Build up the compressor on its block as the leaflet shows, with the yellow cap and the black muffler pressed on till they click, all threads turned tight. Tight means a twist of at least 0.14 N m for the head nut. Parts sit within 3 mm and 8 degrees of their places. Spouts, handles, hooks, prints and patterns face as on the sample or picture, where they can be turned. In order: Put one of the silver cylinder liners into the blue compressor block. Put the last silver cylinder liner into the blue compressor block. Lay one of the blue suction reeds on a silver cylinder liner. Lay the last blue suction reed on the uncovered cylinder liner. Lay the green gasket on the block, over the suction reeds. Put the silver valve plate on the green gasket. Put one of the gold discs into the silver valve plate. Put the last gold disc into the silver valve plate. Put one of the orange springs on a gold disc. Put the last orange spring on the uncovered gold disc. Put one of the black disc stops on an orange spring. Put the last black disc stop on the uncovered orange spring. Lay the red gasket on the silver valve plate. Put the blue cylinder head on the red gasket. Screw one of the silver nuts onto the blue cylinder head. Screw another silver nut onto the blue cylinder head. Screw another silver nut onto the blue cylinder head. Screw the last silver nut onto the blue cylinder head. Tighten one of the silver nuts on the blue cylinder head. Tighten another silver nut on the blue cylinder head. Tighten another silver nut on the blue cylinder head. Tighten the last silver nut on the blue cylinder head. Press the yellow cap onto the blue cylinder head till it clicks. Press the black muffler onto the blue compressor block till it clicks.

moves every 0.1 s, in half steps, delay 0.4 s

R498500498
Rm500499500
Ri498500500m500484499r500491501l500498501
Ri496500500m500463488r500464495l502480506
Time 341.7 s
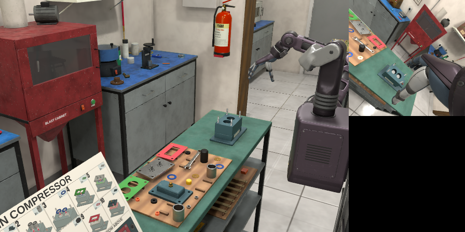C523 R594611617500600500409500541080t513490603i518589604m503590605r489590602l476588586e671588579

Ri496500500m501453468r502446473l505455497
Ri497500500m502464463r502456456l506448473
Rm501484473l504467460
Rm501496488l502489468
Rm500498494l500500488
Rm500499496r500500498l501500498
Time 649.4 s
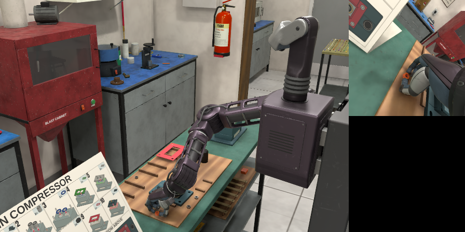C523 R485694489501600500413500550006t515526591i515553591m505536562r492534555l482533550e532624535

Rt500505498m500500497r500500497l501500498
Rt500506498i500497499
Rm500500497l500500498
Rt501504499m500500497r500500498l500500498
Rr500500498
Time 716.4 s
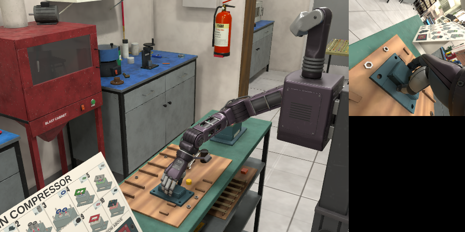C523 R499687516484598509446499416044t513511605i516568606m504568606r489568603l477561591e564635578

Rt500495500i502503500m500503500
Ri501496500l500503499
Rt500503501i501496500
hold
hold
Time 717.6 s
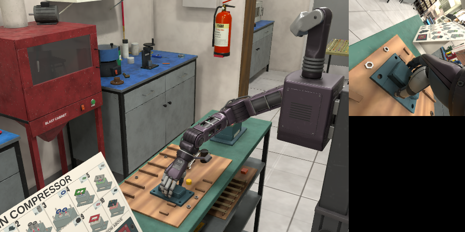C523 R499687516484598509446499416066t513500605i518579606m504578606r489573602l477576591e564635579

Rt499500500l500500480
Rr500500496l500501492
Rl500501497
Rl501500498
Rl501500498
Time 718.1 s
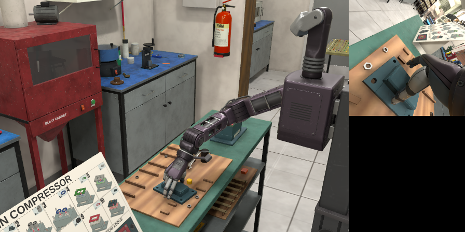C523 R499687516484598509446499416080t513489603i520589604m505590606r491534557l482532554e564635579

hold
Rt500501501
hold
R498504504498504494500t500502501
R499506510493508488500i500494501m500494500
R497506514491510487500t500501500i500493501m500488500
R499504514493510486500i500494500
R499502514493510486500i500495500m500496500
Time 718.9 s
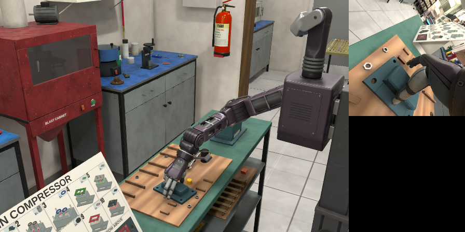C523 R499687516486599509445499416080t513489603i520589604m505590606r491534555l482533550e564635579

R501500514493512486500t500503501i500499500
R501500514493510488500t500510503i500497501m500497500r500500499
R501502512495508492500t500511503i500496501m500495500r500500498l500500499
Rt500510502i500495501m500493500l500500498
Rt500508501i500496500r500501498
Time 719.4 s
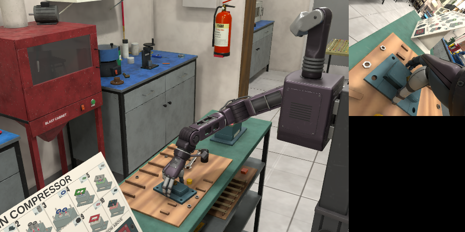C523 R499688520498600502438501421077t513491603i520581605m505580606r491534555l482533550e565635579

Rt500507501i500496500m500492500l500501498
Rt500507501
Rt500508501i500496501m500492500r500500499
Rt500509501
Rt500510501i500495500m499491499r500500499
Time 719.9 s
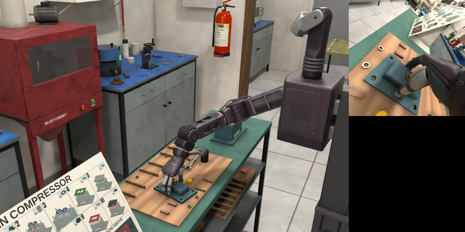C523 R499688521501600500435501424063t513502606i520577606m506579605r491534553l482533548e565635580

Rt500511501i500494500l500500499
Rt500513501m500490499r500500499
Rt501514501i500493500m500490499
Rt501517500i500491500m500488499
hold
Rt501519500i499490500m499487499r500501499l501500499
Rt501520500i499490500m499486498
hold
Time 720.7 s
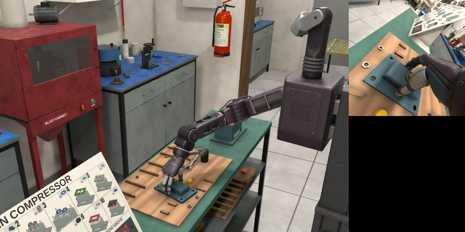C523 R499688521501600500435501424062t512503606i520576606m506579605r492534551l482534546e565635580

Rt501522499i500488500m500485498r500500499
R500500502t501524499
R502496502502502502500
R504494504t501526499i499486500m500483498l500501499
R504494506500502502500t501527499
R505494508t502528498i499485500m499482497r500501499
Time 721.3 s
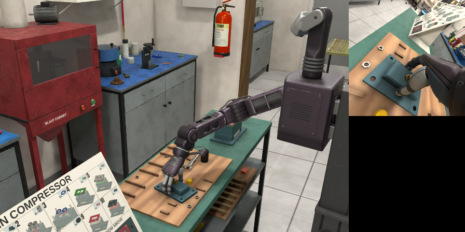C523 R499688521502600500435501424060t513505606i519576606m505578605r492535550l482534545e565635580

Rt502526493i500487498m499485497
R502498500i499483497m500485497r500501499
R502498500t501520494i499485497m500487497r500500499l500500499
Rt500515497i500492499m500492498r500500498
Rt500507499i500497500m500497500l500501499
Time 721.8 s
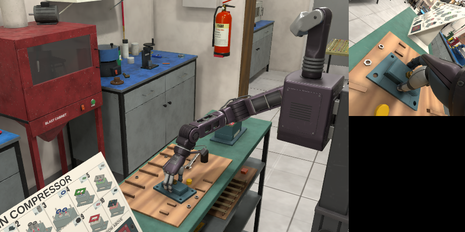C523 R500687523501600501434501425043t513514607i519570606m505570605r492536549l482535544e566635582

Rt500502499i500501500m500501500
Rt499497500i500502500m500503501
Rt499495500i500503500m500503500
Rt500503499i500493499m500493500r500500501l500499501
Rt500494499i500506500m500506500r500498506l501498505
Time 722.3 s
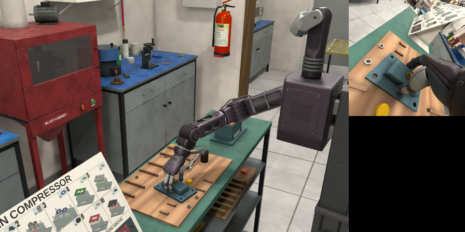C523 R500687523501600501434501425045t513511606i519569606m506569605r492536547l482535543e566635582

Rt500493499i500507500m500507500
Rt500492500i501510500m500510500l500499504
Rt500503500i500498500m500495500r500500504l500499503
Rt500504500i500497500m500495500
Rt500503500
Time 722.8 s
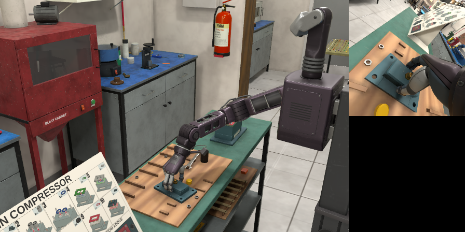C523 R500687523501600501434501425055t512506605i519573606m506573605r492534552l482533547e566635582

Rt500503500i500497500m500495500
Ri500497500m500495500
Ri500497500m500495500
Rt500503500i500496500m500500499
hold
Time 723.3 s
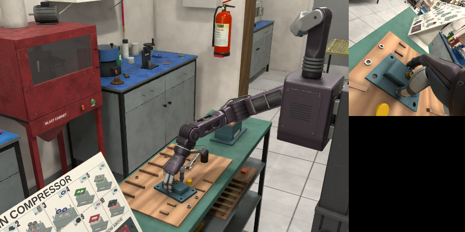C523 R500687523501600501434501425052t512507605i520573606m506570605r492534555l482532550e566635582

Rt500503500i500496500
Rt500499499i500500499
Rt501515498i500492499m500492499r500500499l500500499
Rt503532491i499483497m499484496r500500497l500500498
Rt504543484i498476495m499478494l501500498
Rl501501498
Rt505544482i498474493m499476492r500500498l501501498
Rr500500498
Rr500500498l500500498
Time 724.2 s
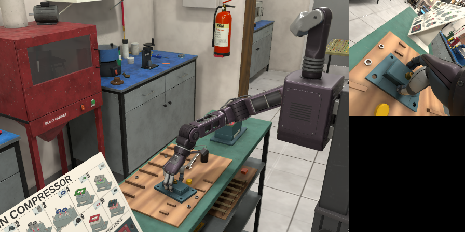C523 R500687523501600501434501425043t513512604i520568605m506568605r492534554l482533549e566635582

hold
Rr500500498l500500498
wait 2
R502496500r499501498l500501499
R502494500
R502490498
R502484498
R502480498
R502474498
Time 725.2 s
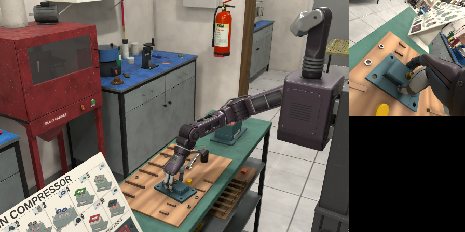C523 R500687523501600501434501425041t513513605i520567605m505567605r492534548l482534544e566635582

R502474498
R502470498
hold
hold
R502492500
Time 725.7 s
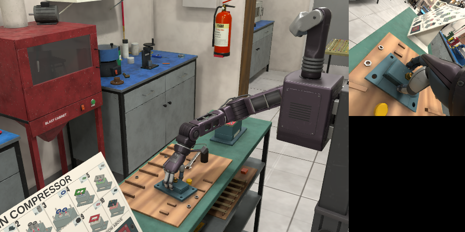C523 R500684523501600501434501425041t513512605i520566605m505566605r491535548l482534543e565634583

hold
hold
hold
hold
R504492498
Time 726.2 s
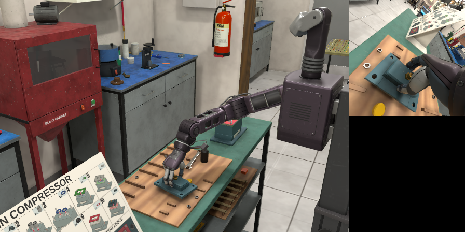C523 R500682523501600501434501425041t513512605i520566605m505566605r491535548l482534543e565633583

hold
hold
hold
hold
hold
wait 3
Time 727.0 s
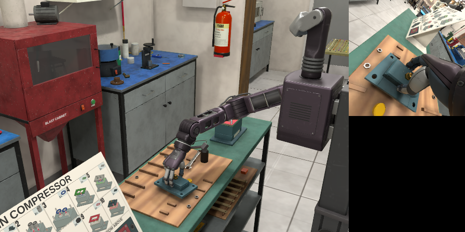C523 R500682523501600501434501425041t513512605i520566605m505566605r491535548l482534543e565633584

R506478506500502500500
R511464515500506500500
R522460535500512500500
R532468554500518500500
R539472568502522500500e539492572
R543472573502524500500e543490573
R545470573500524500500e547490569
R543472573500524500500e550492565
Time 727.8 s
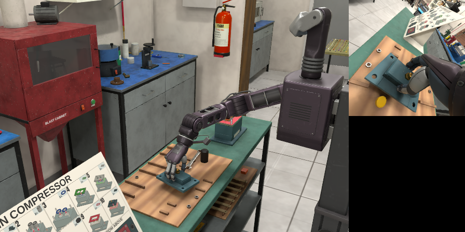C523 R504677529501600501429501430041t513512605i520566605m505566605r491535548l482534543e568632591

R543472573500524500500e552490561
R543472573502524500500t504545481r500501499l500501499e554490556
R543472573502524500500e556488552
R541472573500524500500e558486550
R541472573500524500500e559484548
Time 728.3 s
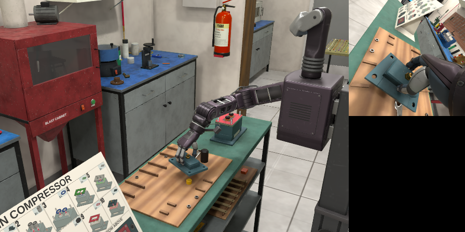C523 R514671548501600501416501446041t513512605i520566605m505566605r491535548l482534543e581630608

R541472571502524500500e559482544
R543472571502526500500e561480540
R543472571502526500500e563480536
R541472571500524500500e564478534
R541472571500524498500e564476530
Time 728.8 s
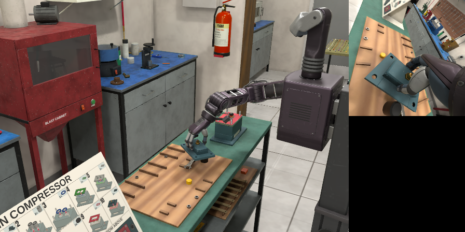C523 R525666567500600501406501465041t512512605i520566605m505566605r491536547l482535543e596627621

R541472571500524500500e566476526
R541472571502524500500e566474524
R541472571502524500500e565474520
R541472571502524500500e565474516
R543472571502526500500e567472514
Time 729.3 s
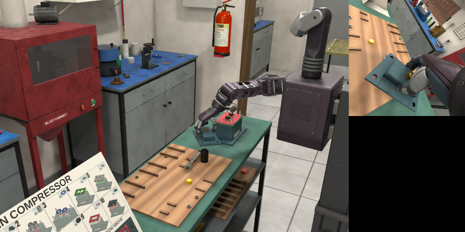C523 R535660586501600501401501487041t512512605i520566605m505566605r491536547l482535543e612623628

R543474571502526500500e565472510
R543474571502524500500e565474506
R541478573500524500500e566472504
R543484573500526500500e562474500
R541486573502526500500e560476498
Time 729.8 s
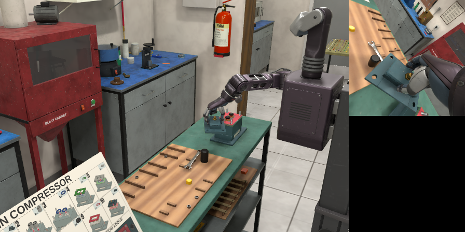C523 R546656605501600502400501508041t512512605i520566605m505566605r491536547l482535543e629617632

R543488573502526500500e554478494
R543490573502524500500e550480493
R543492571502524498500e548480493
R539492568502524500500
R534492558502522500500
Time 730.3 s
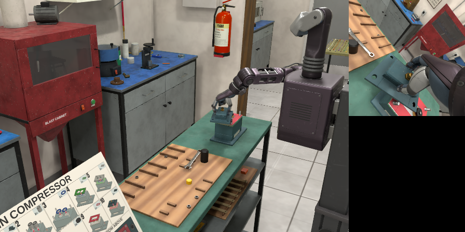C523 R556653624501600502405500530041t512512605i520566605m505566605r491536547l482535543e644611632

R527494544500516500500
R518500527500510500500
R509506509
R502504500
R500498496
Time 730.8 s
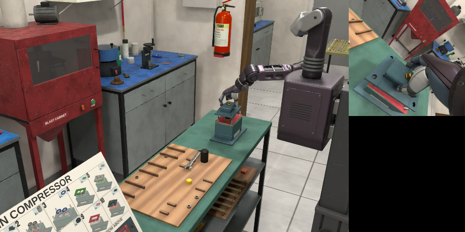C523 R565653641502600502412501547041t512512605i520566605m505566605r491536547l482535543e653607630

hold
hold
hold
hold
hold
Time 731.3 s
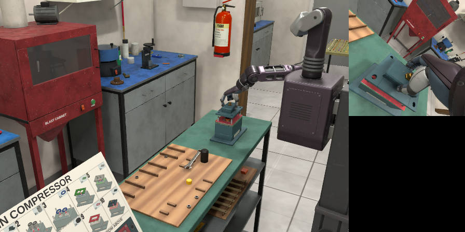C523 R566655643502600502413501549041t512512605i520566605m505566605r491536547l482535543e654608630

R500490494
hold
hold
hold
hold
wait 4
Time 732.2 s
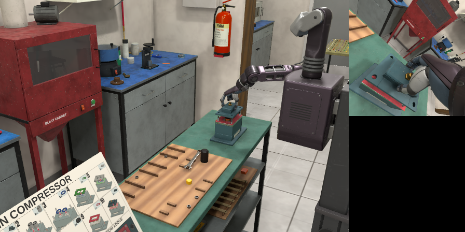C523 R566655643502600502413501549041t512512605i520566605m505566605r491536547l482535543e654608630

hold
R502496496500502500500
R502500496500504498500
R502502496
R500500496
R500498496
R500496496
R502496496
R502498496
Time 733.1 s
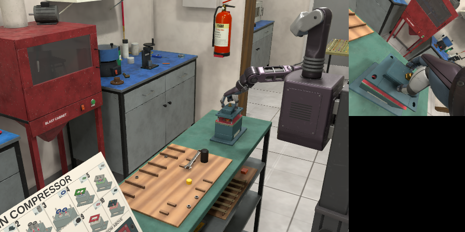C523 R566657643503600501414502550041t512512605i520566605m505566605r491536547l482535543e653608630

R502500496
R500500496
R500502496
R500502496
R502504494
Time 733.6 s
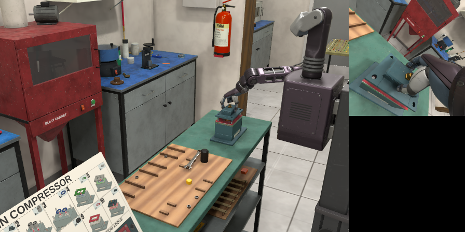C523 R566659643503600501414502550041t512512605i520566605m505566605r491536547l482535543e653609630

R502502496t506545481i496475493m500477492r500501500
R500502496
R500502496
R500502496
R500500496
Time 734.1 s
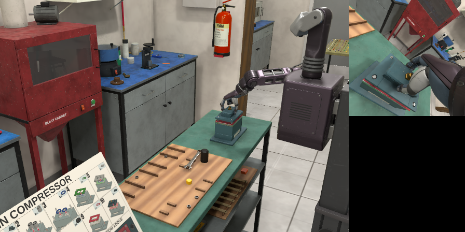C523 R566661642503600501413502550041t512512605i520566605m505566605r491536547l482535543e653610630

R500498496
R500498496
hold
R500498496
hold
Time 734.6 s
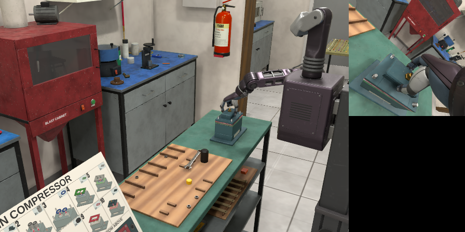C523 R566663643503600501413502550041t513512605i517566605m506566605r492536547l482535543e653610630

Rt505545481i500476494
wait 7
R500492496
hold
hold
hold
R500492496
hold
hold
hold
R500498496t503538487i499480496m499482494
Rt501515497i500492499m500493498
Rt500499500i500501500m500501500
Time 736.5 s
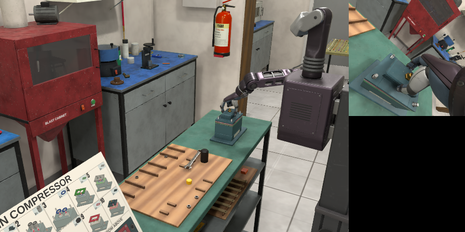C523 R566663642503600501414502550041t513512605i519566605m506566605r492536547l482535543e653610630

Rt500497500i500503500m500503500
Rt500496500i499505500m500504500
Rt501488499i500512500m500512500r500500502l500499501
Rt500492499i501509500m499509500r500498505l501498504
Rt500496500i501502500m499503500r500499503l500499503
Rt500502500m499498500r500498505l500499505
R500490498m500497500r500499504
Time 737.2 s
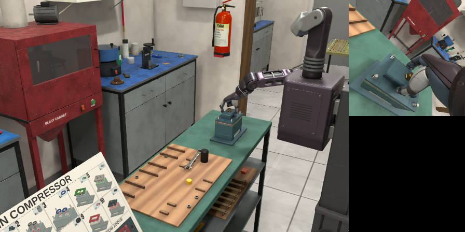C523 R566663642502600501414501550050t512508605i519571605m506570605r492536547l482535543e653610630

R500476498t500502500l501499503
R500464498m500499500l501500502
R500458498r500500501
R500462498l500500501
R500472498
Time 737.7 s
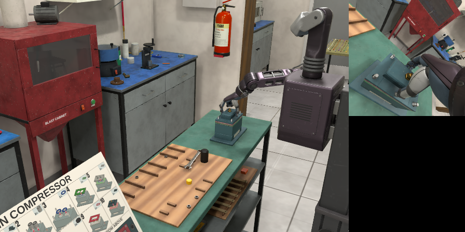C523 R566662642502600501414501550059t513503604i519575606m505575605r492534554l482533548e653610630

R500484498
hold
hold
hold
hold
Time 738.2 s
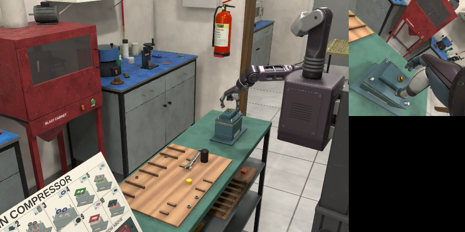C523 R566654642503600501414501550059t513503604i519575606m505575605r492534555l482533550e653608630

hold
R498502500
hold
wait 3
Rt500499500i500501500m500497499
Rt500495500i498506500m499484493
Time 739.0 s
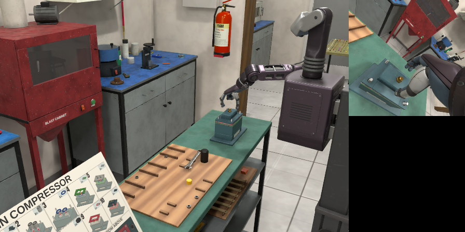C523 R566654643503600501414502550059t513503604i519575606m505575605r492534555l482533550e653608630

Rt500490500i495511499m499466476
Rt500488499i494512498m500467463
Rt500491499m501480469
Rm501494483
Rm500498494
Rm500500495
hold
R496494494t500507501i499493500
